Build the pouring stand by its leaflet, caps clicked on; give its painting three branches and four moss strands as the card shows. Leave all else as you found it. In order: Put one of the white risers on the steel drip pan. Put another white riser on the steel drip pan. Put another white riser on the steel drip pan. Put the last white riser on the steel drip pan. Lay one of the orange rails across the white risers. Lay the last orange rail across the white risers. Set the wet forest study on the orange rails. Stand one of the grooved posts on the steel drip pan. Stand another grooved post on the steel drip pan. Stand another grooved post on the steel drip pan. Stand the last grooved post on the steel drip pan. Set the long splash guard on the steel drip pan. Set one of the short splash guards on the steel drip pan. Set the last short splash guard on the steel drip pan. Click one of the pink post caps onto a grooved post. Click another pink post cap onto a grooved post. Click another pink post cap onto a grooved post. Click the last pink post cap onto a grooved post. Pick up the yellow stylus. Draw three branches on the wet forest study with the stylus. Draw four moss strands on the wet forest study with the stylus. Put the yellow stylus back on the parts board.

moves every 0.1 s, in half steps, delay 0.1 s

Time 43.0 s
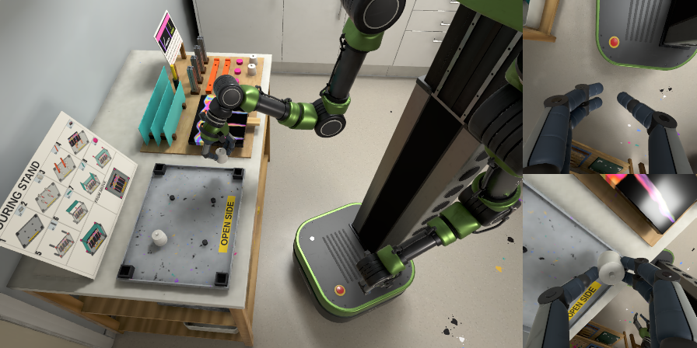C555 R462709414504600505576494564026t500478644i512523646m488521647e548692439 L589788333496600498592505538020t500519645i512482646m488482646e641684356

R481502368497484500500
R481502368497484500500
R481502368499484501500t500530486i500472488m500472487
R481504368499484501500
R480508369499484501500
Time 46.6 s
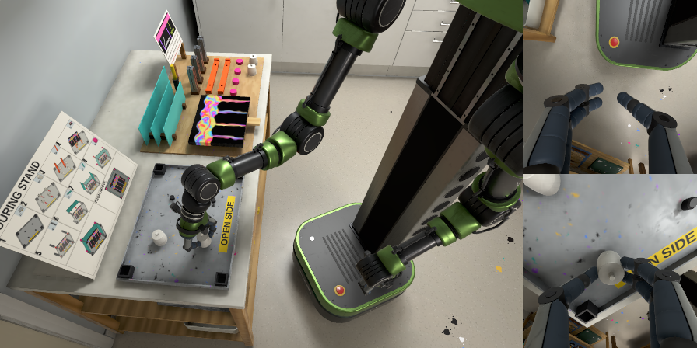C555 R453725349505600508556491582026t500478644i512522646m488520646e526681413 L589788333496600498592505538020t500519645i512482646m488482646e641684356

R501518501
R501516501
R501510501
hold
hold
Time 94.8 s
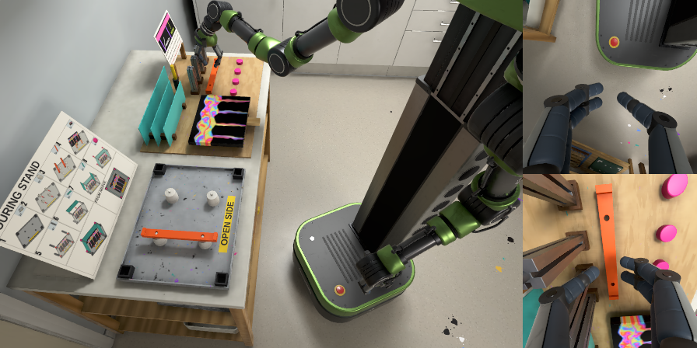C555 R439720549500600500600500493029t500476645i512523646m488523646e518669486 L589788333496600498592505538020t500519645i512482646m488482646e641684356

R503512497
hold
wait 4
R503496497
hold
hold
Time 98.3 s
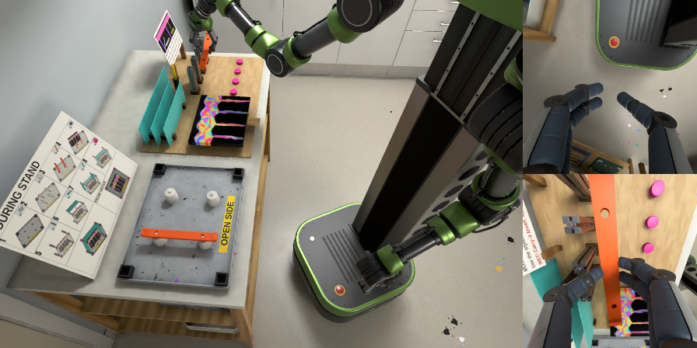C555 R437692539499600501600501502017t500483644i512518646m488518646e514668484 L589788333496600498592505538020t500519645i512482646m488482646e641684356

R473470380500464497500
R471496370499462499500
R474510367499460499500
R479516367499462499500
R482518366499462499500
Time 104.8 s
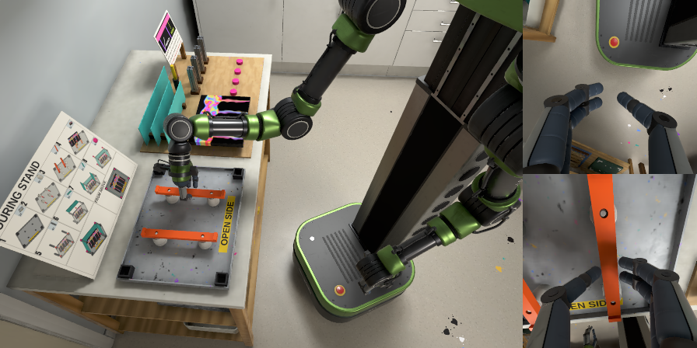C555 R438720389501600504508496600021t500481645i512519646m488519646e520682429 L589788333496600498592504538020t500519645i512482646m488482646e641684356

R490394496495498514500t500497501i500501501m500501501
R483384495493500523500m500502501
R477390493491500532500i500503501
R474410493489500536500
R475434492489500536500
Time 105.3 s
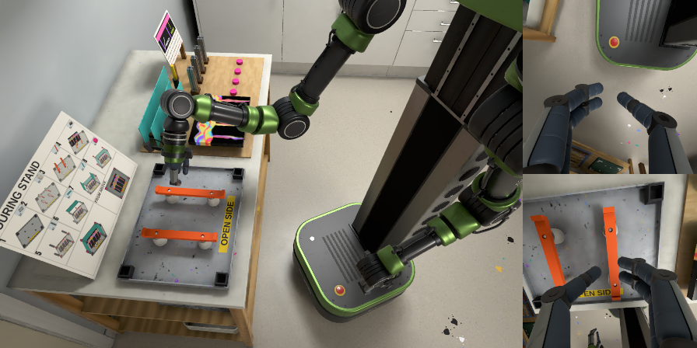C555 R434696387482598499508502600024t500479645i512520647m488520647e518681428 L589788333496600498592504538020t500519645i512482646m488482646e641684356

R478456494492500530500
R486472495494500522500
hold
hold
R501498501499500501500
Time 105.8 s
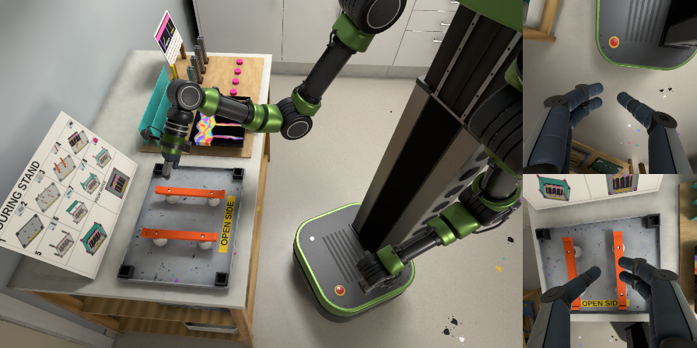C555 R430690386468594495507508599024t500479645i512520647m488520647e520682429 L589788333496600498592504538020t500519645i512482646m488482646e641684356

R501500501
hold
hold
hold
hold
B494503500
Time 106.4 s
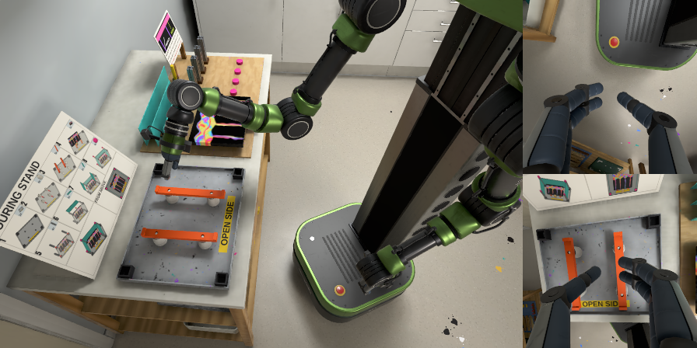C555 R430690386467594494507508599024t500479645i512520647m488520647e521683429 L589788333496600498592505538020t500519645i512482646m488482646e641684356

B483509500
B470516500
B459522500
B451526500
B446528500
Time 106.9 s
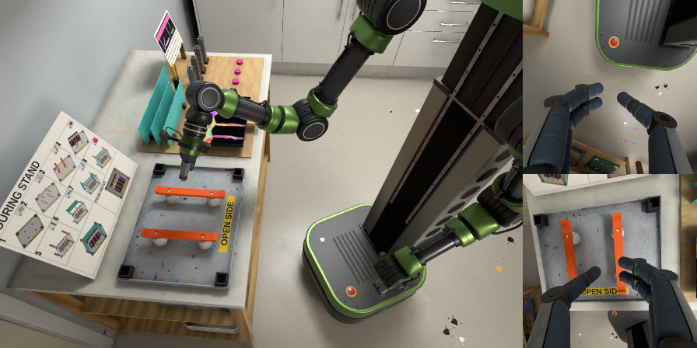C555 R449690384467594494507508599024t500479645i512520647m488520647e540683427 L608788331496600498592505538020t500519645i512482646m488482646e660684354

B444529500
B446528500
B451526500
B458522500
B467517500
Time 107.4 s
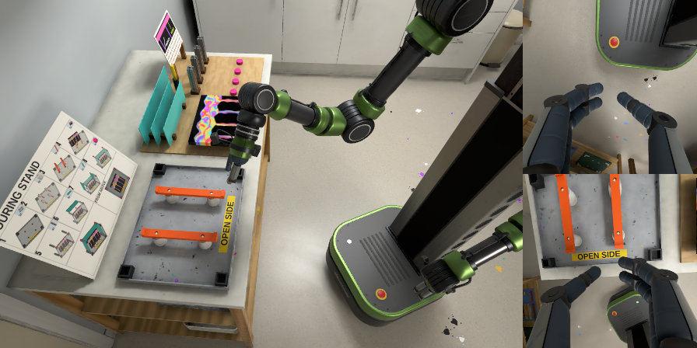C555 R480689382467594495507508599024t500479645i512520647m488520647e570682424 L639788328496600498592505538020t500519645i512482646m488482646e691684351

B479511500
B491505500
hold
hold
hold
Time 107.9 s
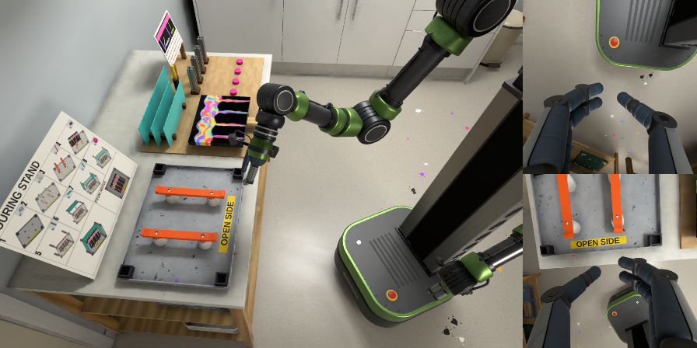C555 R486690381467594494507508599024t500479645i512520647m488520647e576683424 L645788328496600498592505538020t500519645i512482646m488482646e697684351

hold
hold
hold
hold
hold
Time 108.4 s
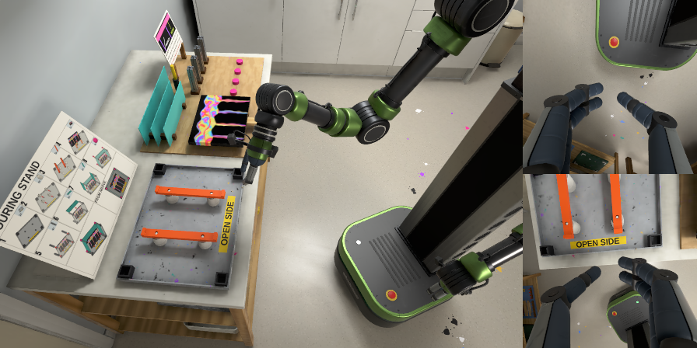C555 R486690381467594494507508599024t500479645i512520647m488520647e576683424 L645788328496600498592505538020t500519645i512482646m488482646e697684351

hold
hold
hold
hold
R501502501 L500504500
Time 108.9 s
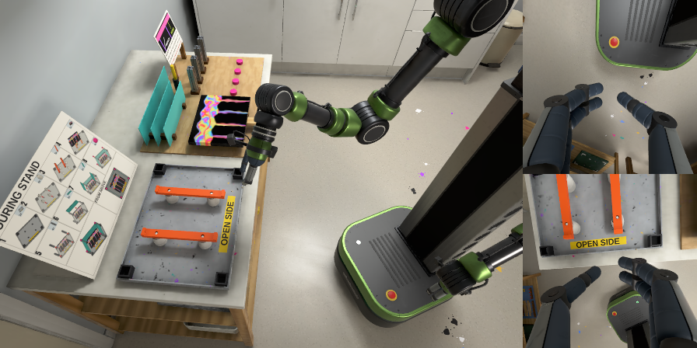C555 R486690381467594494507508599024t500479645i512520647m488520647e576683424 L645788328496600498592505538020t500519645i512482646m488482646e697684351

R501514501e500514500 L500514500e500516500
R501530501e500532500 L500530500e500532500
R503548500e500548500 L501548501e500548500
R501558499e503554500 L503560500e496554499
R501560499e503554500 L501562501e496554499
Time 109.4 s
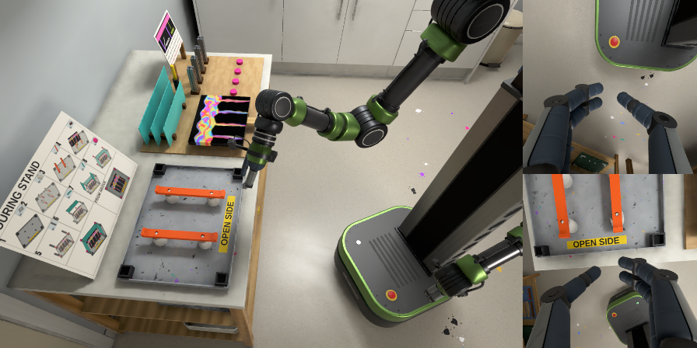C555 R486696381467594494507508599024t500479645i512520647m488520647e576687424 L645794328496600498592505538020t500519645i512482646m488482646e697689351

R501558501e503552500 L501558501e496554499
R501550501e500552500 L501552501e500552500
R501548501e500552500 L500550500e500552500
R501548501e499552499 L501550499e500552500
R503550500e500552500 L501550499e500552500
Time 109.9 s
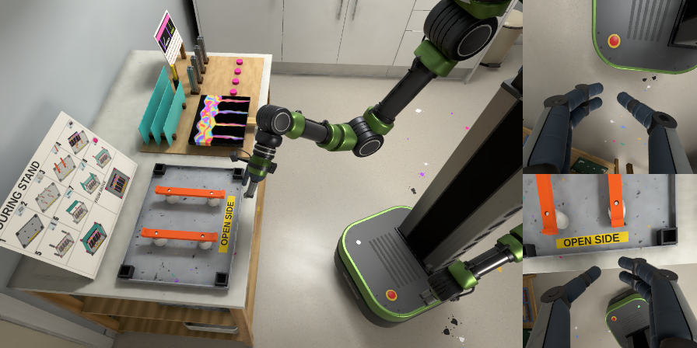C555 R486709381467594494507508599024t500479645i512520647m488520647e577699424 L645807328496600498592504538020t500519645i512482646m488482646e696700351

R503546500e499550499 L501546501e501550501
R503532500e494544498 L501534501e506544502
hold
hold
hold
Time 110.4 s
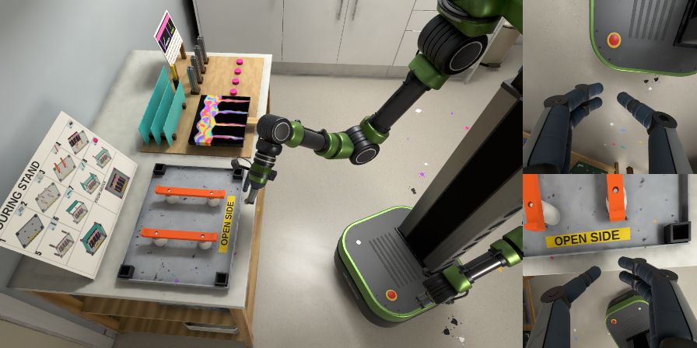C555 R486716381467594494507508599024t500479645i512520647m488520647e576709424 L645814328496600498592504538020t500519645i512482646m488482646e697710351

hold
hold
hold
R496498520506496505500
R491498543515492510500
R484496572524486518500
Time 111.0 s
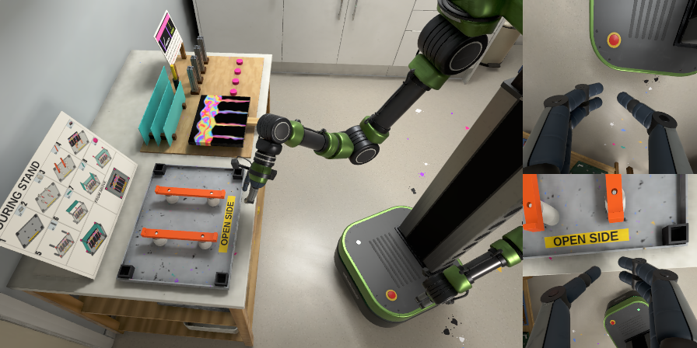C555 R485716384465594497505505600024t500479645i512520647m488520647e576709424 L645814328496600498592504538020t500519645i512482646m488482646e697710351

R481494593530482524500
R478492612536478529500
R479490620539474532500
R482490626540472533500
R485490628542470532500
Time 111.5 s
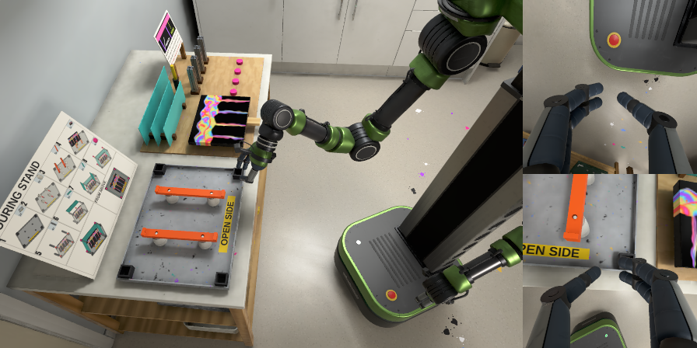C555 R480715405447584511491482598024t500479645i512520647m488520647e579711429 L645814328496600498592505538020t500519645i512482646m488482646e697710351

R492488627544470531500
R497484623546468530500
R508484617547468526500
R515484612547466523500
R523486603546466517500
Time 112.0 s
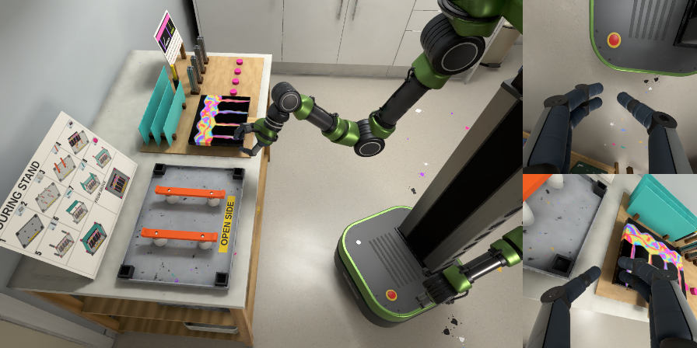C555 R478711432427565520477448582024t500479645i512520647m488520647e586714436 L645814328496600498592505538020t500519645i512482646m488482646e697710351

R530486596545466513500
R536488586545466510500
R542490580544466507500
R547492574541466505500
R551494569541466502500
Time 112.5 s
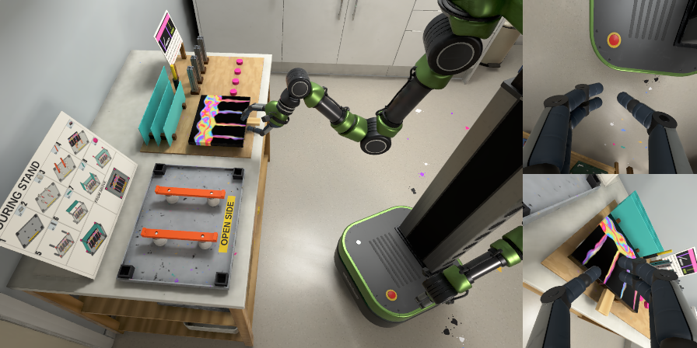C555 R485709453416551518464423552024t500479645i512520647m488520647e594716440 L645814328496600498592505538020t500519645i512482646m488482646e697710351

R556496563540466501500
R559502560540466498500
R561518554540466498500
R558538549537468498500
R545564534527476500500
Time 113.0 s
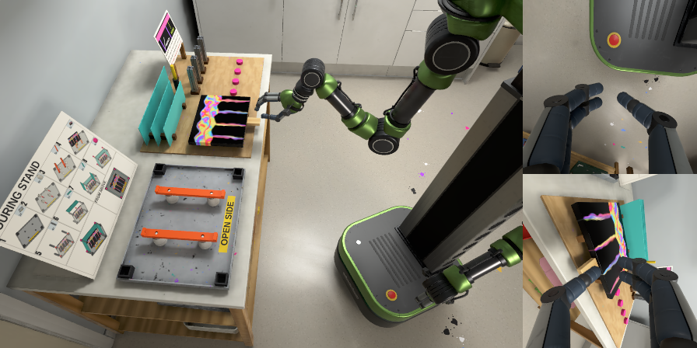C555 R498711467412547508454412513024t500479645i512520647m488520647e606719441 L645814328496600498592505538020t500519645i512482646m488482646e697710351

R530576521518486500500
R513572509
R506554502
R501532501
R501516499
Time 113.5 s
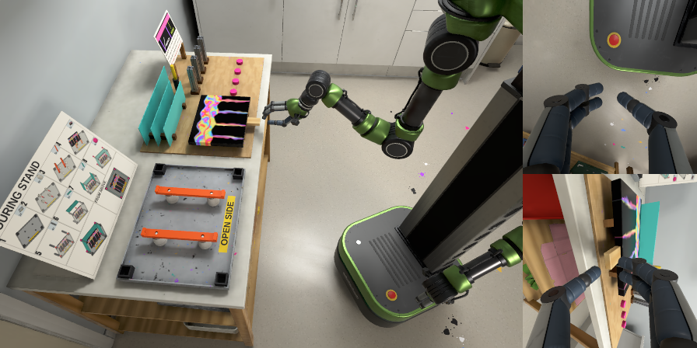C555 R502725470411546506454411503024t500479645i512520647m488520647e616719438 L645814328496600498592505538020t500519645i512482646m488482646e697710351

hold
R501502499
hold
hold
hold
R493506502i500499500m500499500
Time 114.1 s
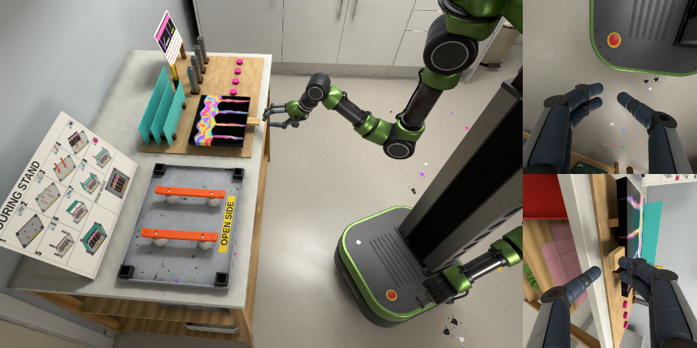C555 R502726470411546507454411503024t500479645i512520647m488520647e616719437 L645814328496600498592505538020t500519645i512482646m488482646e697710351

R485512502t500501500
R473512503
R466508505
R458504505
R455500505
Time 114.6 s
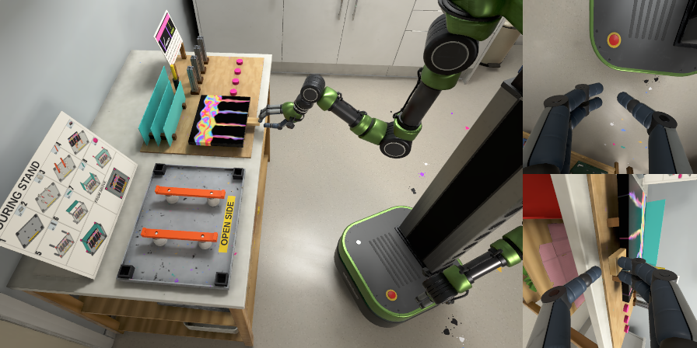C555 R497728471411546506454411503023t500479645i512519647m488519647e613719438 L645814328496600498592505538020t500519645i512482646m488482646e697710351

R456498504
R463498502
R476500500
hold
hold
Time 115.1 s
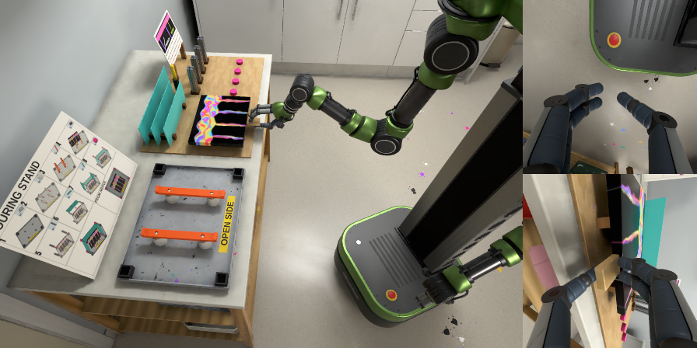C555 R489728471411546507454411503022t500479645i512519647m488519647e605718441 L645814328496600498592505538020t500519645i512482646m488482646e697710351

Rt500504500i500496500m500495500
Ri500495500
Rt500504500i500495500m500494500
Rt500504500i500495500m500494500
Rt500499500i500498500m500499500
Rt500512495i500491496m500490496
Rt500524488i500482492m500481491
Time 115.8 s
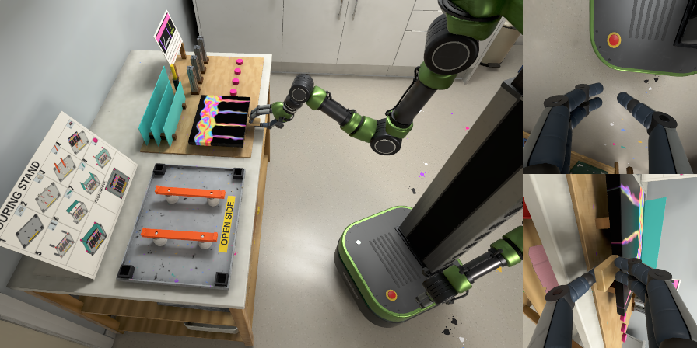C555 R488728471411546507454411503014t500483645i512514647m488514647e605718441 L645814328496600498592505538020t500519645i512482646m488482646e697710351

Rt500532481i500475487m500474486
hold
Rt500529483i500476488m500475487
hold
hold
R503498500500500506500
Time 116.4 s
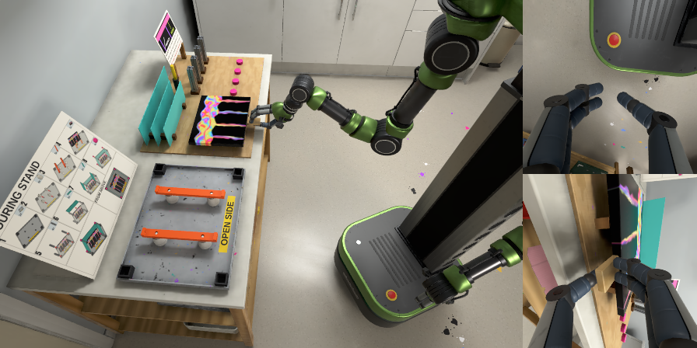C555 R488728471411545507455411503008t500487644i512513646m488513646e605718441 L645814328496600498592505538020t500519645i512482646m488482646e697710351

R503494500501500511500
R504492501501500520500
R503490500503500524500
R504490498503500527500t500526485i500475488m500474487
R504490498502500528500
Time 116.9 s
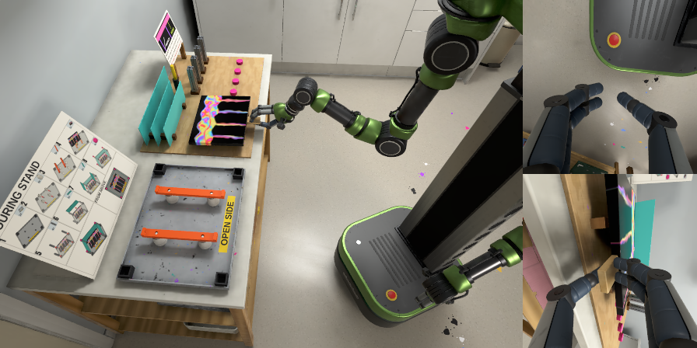C555 R488727471407536507464407502007t500489643i512512646m488513646e610719439 L645814328496600498592505538020t500519645i512482646m488482646e697710351

R503492500502500528500
R503492500502500528500
R503494500503500530500t500523487i500474486m500473486
R503494500503500530500
R503496500503500530500t500521489m500473485
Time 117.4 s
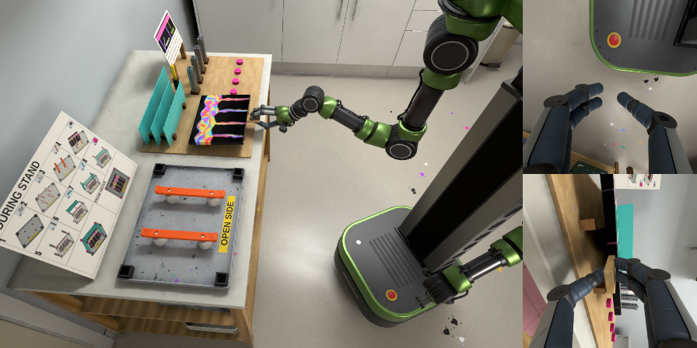C555 R488725471401515507485401501005t500491641i512513646m488513647e619719436 L645814328496600498592505538020t500519645i512482646m488482646e697710351

R501496501502500528500
R500496500502500528500
R500498500502500528500t500519491i500473485m500472484
R500498497503500530500
R501500499503500530500
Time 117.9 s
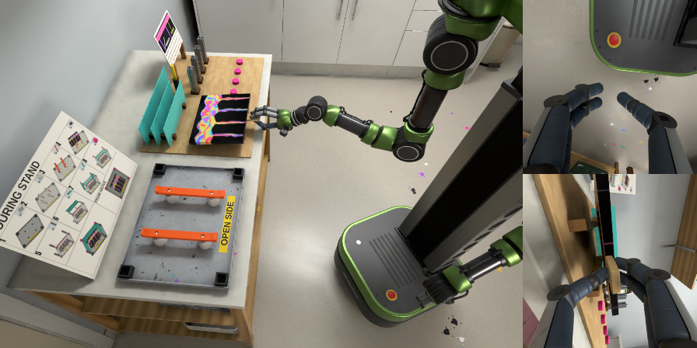C555 R488724471401491507509400499003t500493640i512513647m488513647e625719434 L645814328496600498592505538020t500519645i512482646m488482646e697710351

R500500500503500530500t500517493i500472484m500471483
R500500500502500528500
R500490500502500528500t500515494i500470482m500470482
R500480500502500528500t500514495
R501472501501500525500
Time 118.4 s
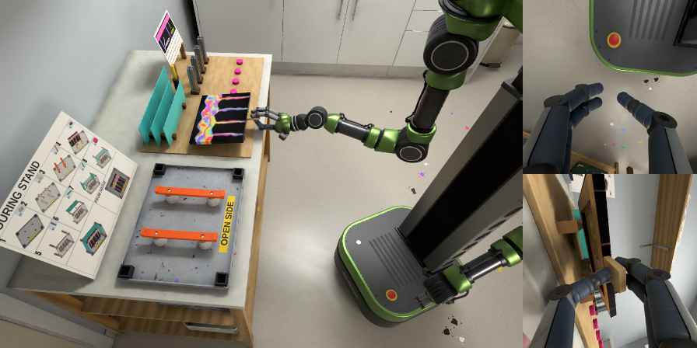C555 R488723471404473506527404498002t500495639i512514647m488514647e626719433 L645815328496600498592505538020t500519645i512482646m488482646e697710351

R503468500503500521500t500512496m500469481
R503476500501500514500
hold
Rt500512497i500469481
hold
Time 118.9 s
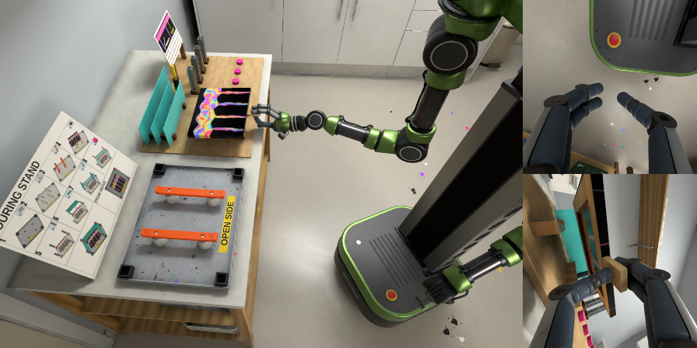C555 R488718471408461506539408497002t500495639i512514647m488514647e626719433 L645814328496600498592505538020t500519645i512482646m488482646e697710351

R501496499502500504500t500511498
hold
Ri500469480m500468480
hold
R501494499t500510498
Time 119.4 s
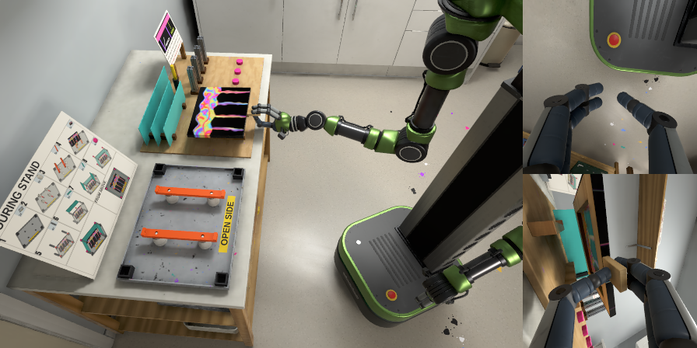C555 R488718471409460506540408496002t500495639i512514647m488514647e626719433 L645814328496600498592505538020t500519645i512482646m488482646e697710351

R500476497
R498456490
R494432471
R491422447t500509499i500468479m500468479
R487426419
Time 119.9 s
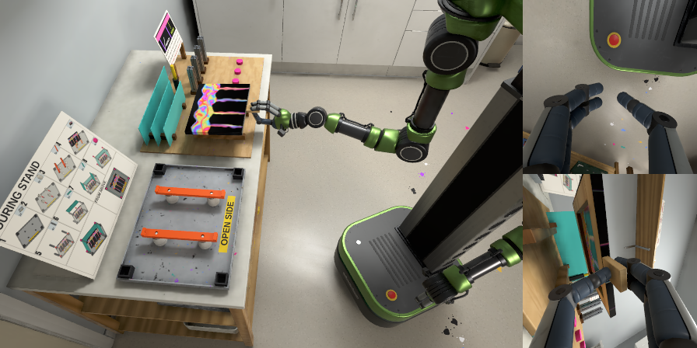C555 R487709467408460506540408496002t500494639i512514647m488514647e626719434 L645814328496600498592505538020t500519645i512482646m488482646e697710351

R481440398
R479458382
R477474375
R475488371t500510498m500467478
R475496371
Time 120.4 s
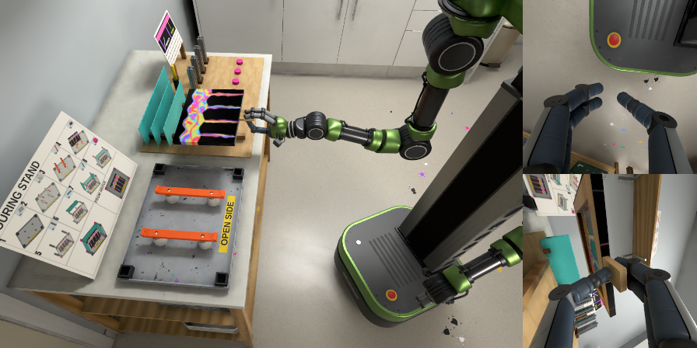C555 R483700445409460506540408496002t500494639i512514647m488514647e627719436 L645814328496600498592505538020t500519645i512482646m488482646e697710351

R475504371500500503500
R477506372i500467478
R477510372
R477510372
R477510372
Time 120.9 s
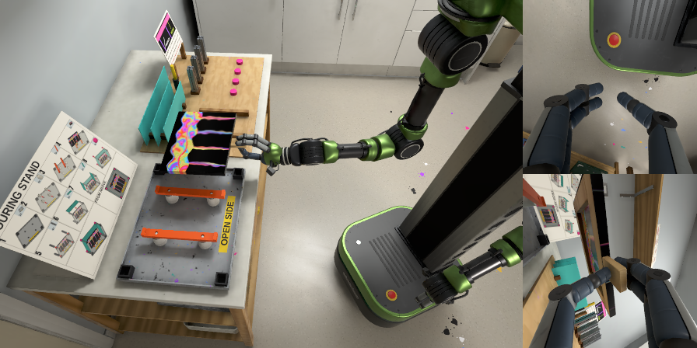C555 R477702414409460507540408496002t500494639i512514647m488513647e616719436 L645814328496600498592505538020t500519645i512482646m488482646e697710351

R477510372
R477512372
R478516374
R477520375
R479524379
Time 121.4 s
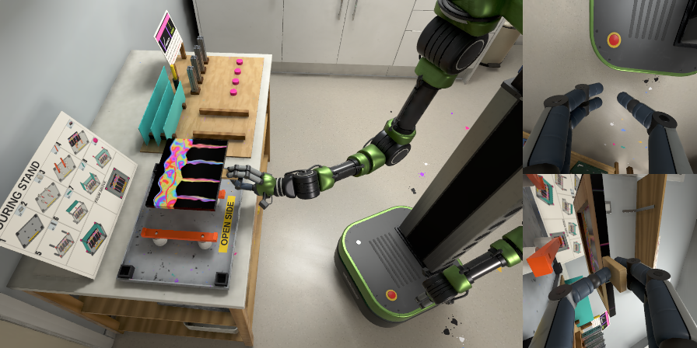C555 R472706389409460507540409496002t500494639i512514647m488513647e605718430 L645815328496600498592504538020t500519645i512482646m488482646e697710351

R479528391
R485534409
R491534441
R497530468
R499520489
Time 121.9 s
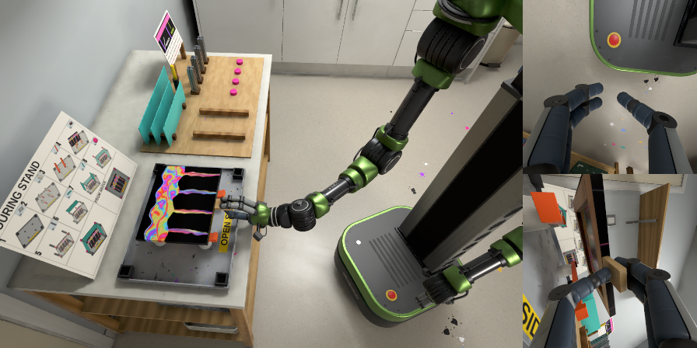C555 R468714368409460507540409496002t500494639i512514647m488513647e594714417 L645815328496600498592504538020t500519645i512482646m488482646e697710351

R501510496
hold
hold
hold
hold
hold
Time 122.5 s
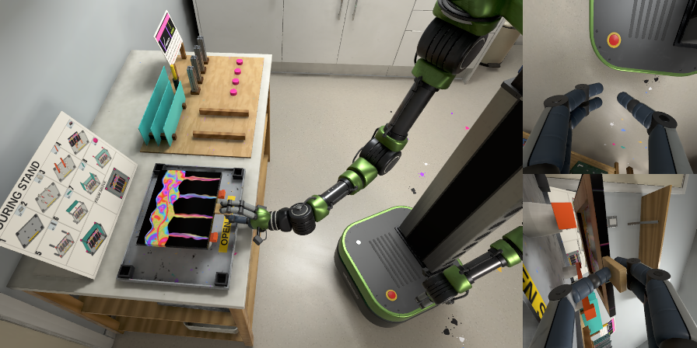C555 R468715367409460506540408496002t500494639i512514647m488513647e593714417 L645815328496600498592504538020t500519645i512482646m488482646e697710351

hold
R502496504
hold
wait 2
R501496501500500500500
R501494501500500497500
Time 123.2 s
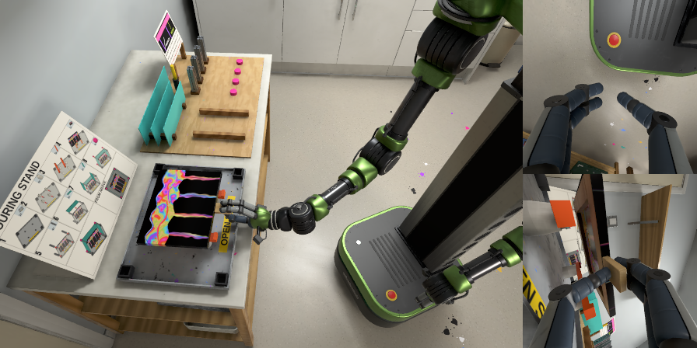C555 R468715367409460506540408496002t500494639i512514647m488513647e593714417 L645815328496600498592504538020t500519645i512482646m488482646e697710351

R501494501500500494500
R500494500498500493500
R500496500498498493500
R499500501498500493500
R500504503499500489500
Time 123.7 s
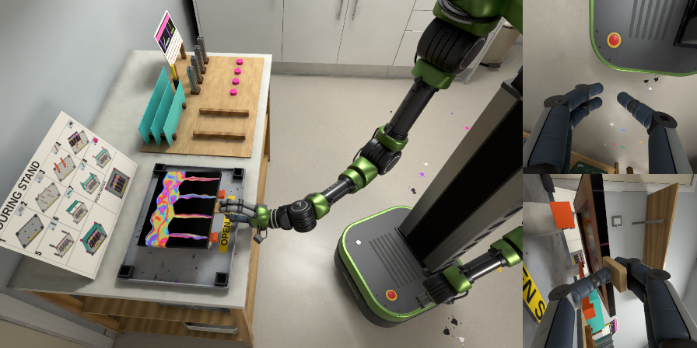C555 R468715367406466506534406497002t500494639i512514647m488513647e593714417 L645815328496600498592504538020t500519645i512482646m488482646e697710351

R503504503499500486500
R504502501499500480500
R504502501499500477500
R504502501499500475500
R503502500499500475500t500512497i500468478m500468478
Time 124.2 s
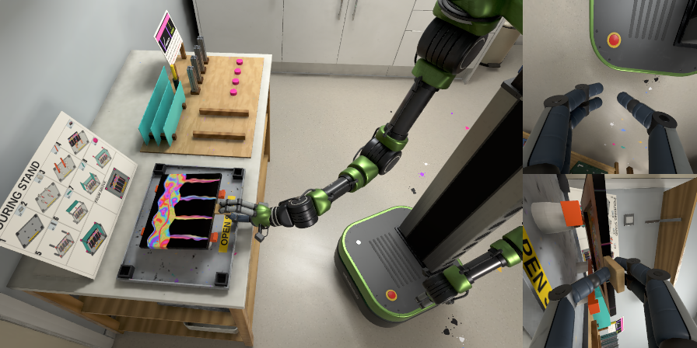C555 R468717368402479507520402498002t500493640i512513647m488513647e594714417 L645815328496600498592505538020t500519645i512482646m488482646e697710351

R503502500497500473500
R503502500497500473500t500514495
R504502501499500475500
R503500500499500475500
R501500501499500475500
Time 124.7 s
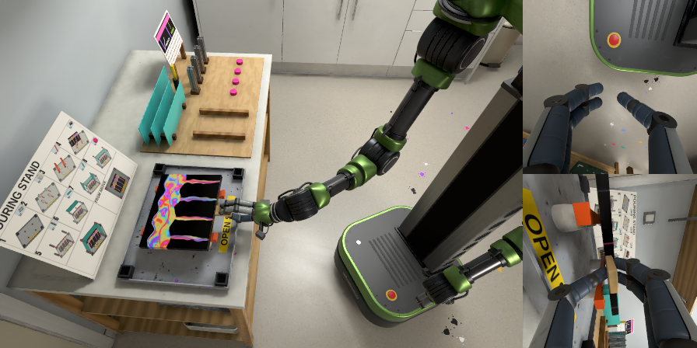C555 R469718367400500507500400499004t500491642i512512646m488511646e592713416 L645815328496600498592504538020t500519645i512482646m488482646e697710351

R501498501499500475500t500518493i500470480
R501498501499500475500
R501500501497500473500
R501500501497500473500
R501502501497500476500t500521491i500472481
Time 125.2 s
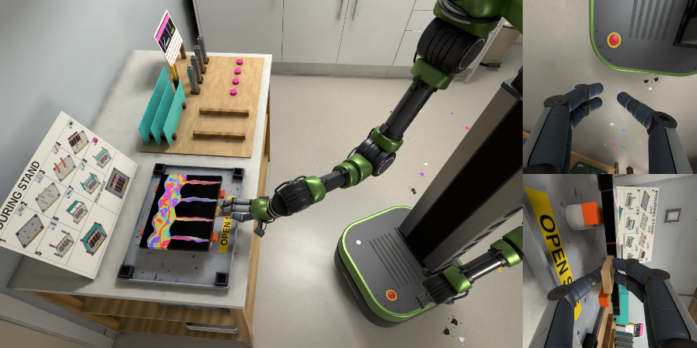C555 R469719367402520507480402501005t500488644i512510645m488510645e587711414 L645815328496600498592505538020t500519645i512482646m488482646e697710351

R501504501497500479500
R501502501499500483500t500523489m500472482
R501502501499500489500
hold
hold
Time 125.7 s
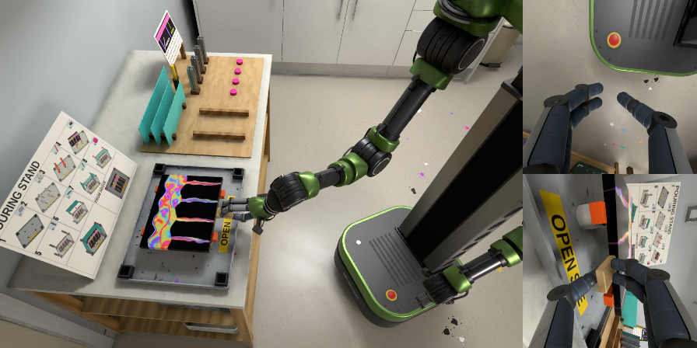C555 R469720367406534506466406502005t500486645i512509644m488509644e583709412 L645815328496600498592504538020t500519645i512482646m488482646e697710351

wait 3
R500500500
Rt500525488i500475484m500474483
hold
hold
R501498501500500497500t500519492i500480489m500480488
Rt500507498i500493497m500493497
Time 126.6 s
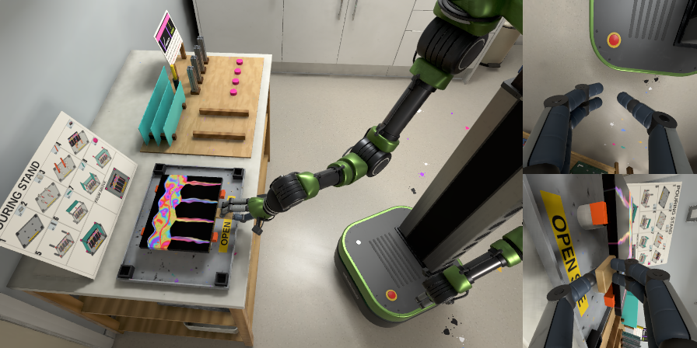C555 R469721367406534506466406502005t500486645i512509644m488509644e583709412 L645815328496600498592504538020t500519645i512482646m488482646e697710351

Rt500499500i500501500m500501500
R501500501500500500500t500498500i500502500m500502500
Rt500498500i500503500m500503500
Rt500498499i500504500m500504500
Rt500498499i500503500m500503500
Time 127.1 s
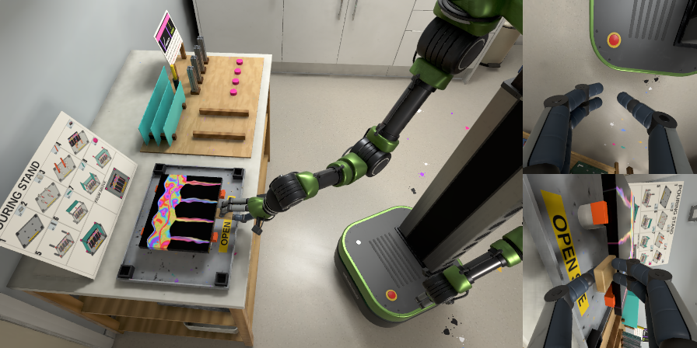C555 R469721367406535506465406502012t500482646i512511644m488511644e582709412 L645815328496600498592505538020t500519645i512482646m488482646e697710351

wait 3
Ri500502501m500502501
Ri500504501m500504501
Rt500499501i500505502m500505502
hold
R504500501i500503501m500503501
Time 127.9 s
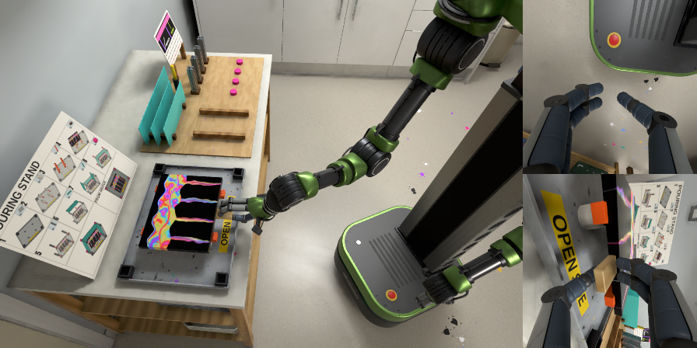C555 R469721367406535506465406502021t500479645i512517645m488517646e582709412 L645815328496600498592505538020t500519645i512482646m488482646e697710351

R518498500i500502501
R535498499
R551498497
R559498497
R563500495
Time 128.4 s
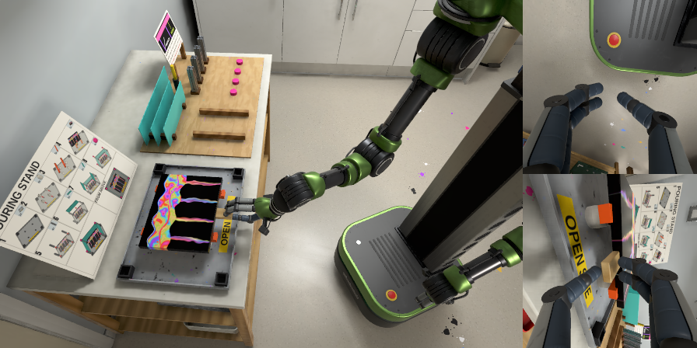C555 R475721367407535506465406502024t500479646i512520647m488520646e586711413 L645815328496600498592505538020t500519645i512482646m488482646e697710351

R559496497t500496500i500504500m500504500
R541478499t500495500i500506500m500506500
R519454503i500505500
R494424513503498500500
R476406527506496500500
